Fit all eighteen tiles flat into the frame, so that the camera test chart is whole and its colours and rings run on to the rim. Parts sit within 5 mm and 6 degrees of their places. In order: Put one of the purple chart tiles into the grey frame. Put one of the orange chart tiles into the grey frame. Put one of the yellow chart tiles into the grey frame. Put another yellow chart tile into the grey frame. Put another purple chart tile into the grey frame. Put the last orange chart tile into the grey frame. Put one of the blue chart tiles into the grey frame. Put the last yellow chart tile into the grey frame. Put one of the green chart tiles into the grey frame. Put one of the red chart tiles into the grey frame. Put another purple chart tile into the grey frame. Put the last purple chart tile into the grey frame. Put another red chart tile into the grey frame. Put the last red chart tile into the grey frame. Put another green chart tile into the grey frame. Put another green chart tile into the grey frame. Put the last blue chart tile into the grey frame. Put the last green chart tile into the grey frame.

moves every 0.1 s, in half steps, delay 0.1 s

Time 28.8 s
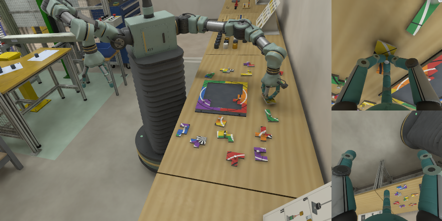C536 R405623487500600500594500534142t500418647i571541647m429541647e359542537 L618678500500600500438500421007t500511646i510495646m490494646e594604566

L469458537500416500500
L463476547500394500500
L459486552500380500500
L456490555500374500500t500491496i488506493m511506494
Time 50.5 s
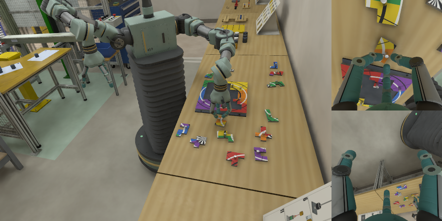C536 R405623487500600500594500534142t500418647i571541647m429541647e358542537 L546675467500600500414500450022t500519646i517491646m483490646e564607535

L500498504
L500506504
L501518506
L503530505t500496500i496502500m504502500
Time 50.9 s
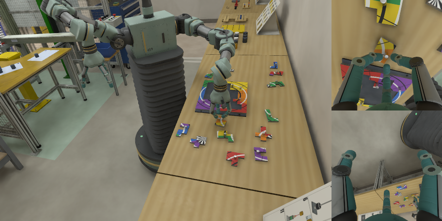C536 R405623487500600500594500534142t500418647i571541647m429541647e358542537 L546677467500600500414500450022t500519646i517491646m483490646e564607535

L502532504
L502526504t500496500i496502500
Lt500496500i496502500m504502500
Lt500496500i496502500m504502500
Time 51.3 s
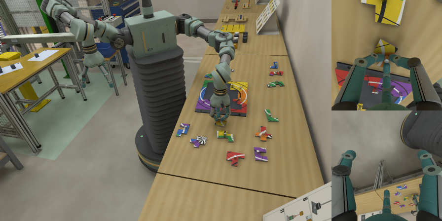C536 R405623487500600500594500534142t500418647i571541647m429541647e358542537 L547681467500600500414500450014t500515646i513493647m487492646e563610535

Lt500496500i496502500m504502500
Lt500501500i499500500m504503500
Lt500497498i495503497m504503497
L499492503t500493496i490506494m509506494
L499480503t500492496
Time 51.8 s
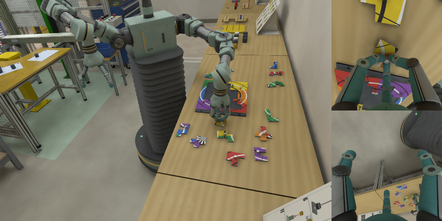C536 R405623487500600500594500534142t500418647i571541647m429541647e358542537 L547682467500600500414500450009t500513646i511494647m490494647e563610535

L504460507500492500500
L508442516500480500500m508504496
L517440530500456500500
L526450543500432500500
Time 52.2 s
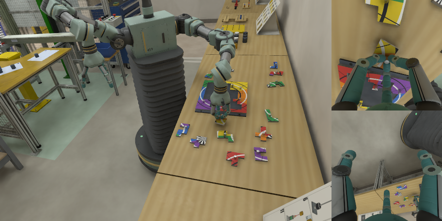C536 R405623487500600500594500534142t500418647i571541647m429541647e358542537 L547675468500600500417500444007t500512646i510494646m490494646e566606537

L535466556500410500500
L539478565500394500500
L542486571500384500500t500492497i490506494m509505495
L543490573500380500500t500491496i488507493m510506494e562518558
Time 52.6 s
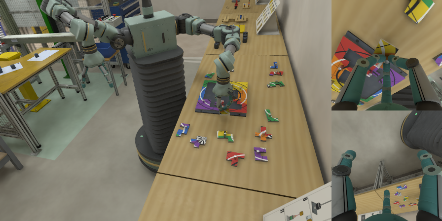C536 R405623487500600500594500534142t500418647i571541647m429541647e358542537 L553670477500600500456500410007t500512646i510494646m490494646e577604545

L543492573500380500500t500490495i487508492m512507493e559524560
Re505498493 L543494573501380502500e555528562
L544494572501378502500
L544494572500378500500
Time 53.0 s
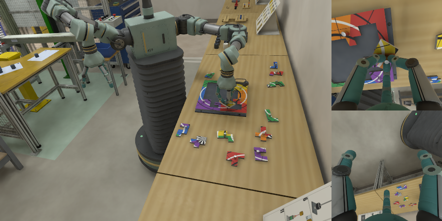C536 R405623487500600500594500534142t500418647i571541647m429541647e359542537 L560669489500600500525500403007t500511646i510494646m490494646e588608556

L545498573500378500500
L544500574500380500500
L543500573500380500500
L543502573501380502500
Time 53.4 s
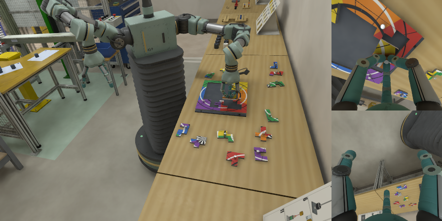C536 R405623487500600500594500534142t500418647i571541647m429541647e359542537 L567669501500600499582499443007t500511646i510494646m490494646e595612568

L542504571501378502500
L542504571501378502500
L542506571502382499500
L540506567502388499500
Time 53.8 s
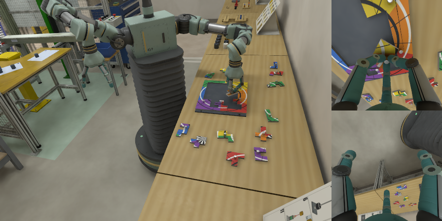C536 R405623487500600500594500534142t500418647i571541647m429541647e359542536 L575670513500600499600500510007t500511646i510494646m490494646e601616580

L536506558502404499500
L527504545500424500500
L518506531500448500500
L509514518500470500500
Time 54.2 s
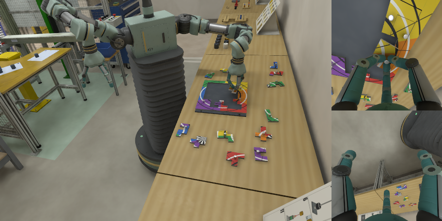C536 R405623487500600500594500534142t500418647i571541647m429541647e359542536 L580671522500600500580500560007t500511646i510494646m490494646e603619589

L503524510
L500532504
L499528503500498500500
hold
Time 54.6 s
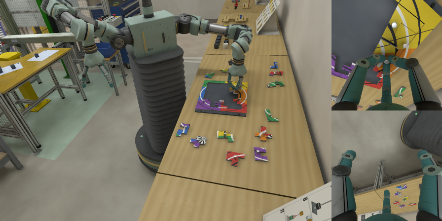C536 R405623487500600500594500534142t500418647i571541647m429541647e359542536 L581675524500600500574500567007t500511646i510494646m490494646e603622590

hold
hold
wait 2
L498500501
L498502501500498500500
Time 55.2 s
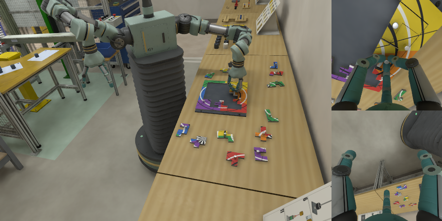C536 R405623487500600500594500534142t500418647i571541647m429541647e359542536 L581677524500600500574500568007t500511646i510494646m490494646e603622591

L498508501
L499512503
L502512504
L503508505t500493497i490506495m509506495
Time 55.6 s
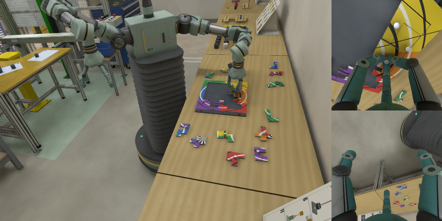C536 R405623487500600500594500534142t500418647i571541647m429541647e359542536 L581679524500600500573500568007t500511646i510494646m490494646e602624591

L504504504t500498499i497502498m503502498
L502502504t500501500i501500500m499500500
Lt500502500i502499500m498499500
L499496503t500503500i503498500m497498500
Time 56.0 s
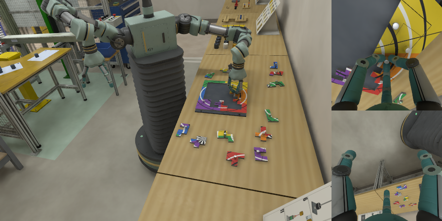C536 R405623487500600500594500534142t500418647i571541647m429541647e359542536 L582680524500600500573500568010t500513646i511494647m489493646e603624591

L499480503t500504500i503498500m497498500
L502462504t500504500i504497500m496498500
L512452512500504500500t500504500
L527452527500508500500m497499500
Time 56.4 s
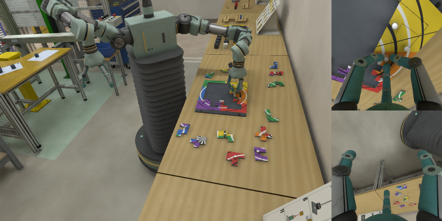C536 R405623487500600500594500534142t500418647i571541647m429541647e359542536 L582677524500600500573500568018t500517646i515491647m485491646e603623591

L553464548500516500500
L574474568500522500500i501500500
L595484583500528500500
L604486593500532500500
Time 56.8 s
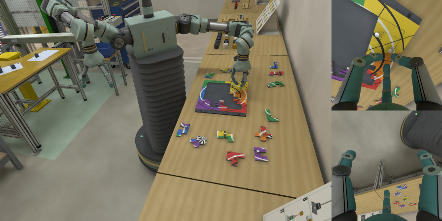C536 R405623487500600500594500534142t500418647i571541647m429541647e359542536 L593671534500600500581500559022t500519646i516490647m483491646e606616603

L609488598500534500500
L610488600500534500500
L611490599500534500500
L611492599500534500500
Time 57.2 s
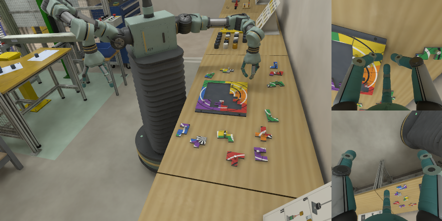C536 R405623487500600500594500534142t500418647i571541647m429541647e359542536 L612669550500600500591500542023t500519646i517491647m483491646e607610621

L611494599500534500500
L610496600499534498500
L610498600499534498500
L610500600499534498500
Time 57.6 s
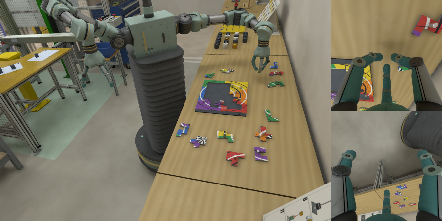C536 R405623487500600500594500534142t500418647i571541647m429541647e359542536 L631669567500600500597501523023t500519646i517491647m483491646e606606633

L611502599500536500500
L611504599502536499500
L610508600501536497500
L609508598501534497500
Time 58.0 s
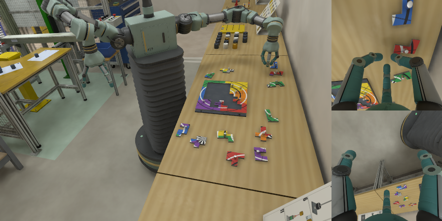C536 R405623487500600500594500534142t500418647i571541647m429541647e359542536 L650670583499600500600501503023t500519646i517491647m483491646e605604637

L598508590499530498500
L585508576499526498500
L561516555499520498500
L538522537501514497500
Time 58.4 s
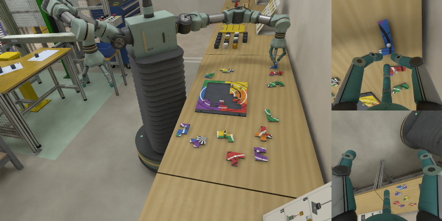C536 R405622487500600500594500534142t500418647i571541647m429541647e359542536 L666673597499600499599501487023t500519646i517491647m483491646e606606633

L519518520
hold
L500500504
hold
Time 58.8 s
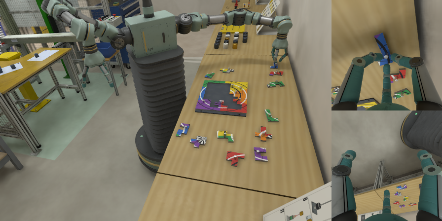C536 R405623487500600500594500534142t500418647i571541647m429541647e359542536 L668675599500600500599500484023t500519646i517491647m483491646e606607631

hold
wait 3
L495496498
hold
hold
